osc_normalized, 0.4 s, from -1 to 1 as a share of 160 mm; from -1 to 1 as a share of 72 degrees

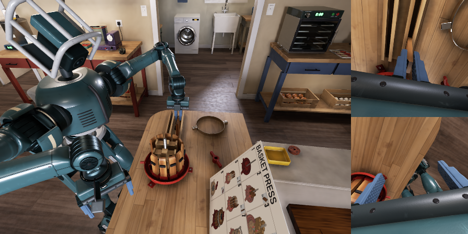R 385 -272 1003, 1 1 -100, -57 -82 -1, 106. L 380 268 916, 0 0 -100, 97 26 0, 11. Base. Camera 665 -440 1504, -31 73 -61, 93 38 -2

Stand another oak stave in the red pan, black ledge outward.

[0.000, 0.000, 0.000, 0.000, 0.000, 0.000, -0.92, 0.000, 0.000, 0.075, 0.000, 0.000, 0.000, 1.00, 0.000, 0.000, 0.000]
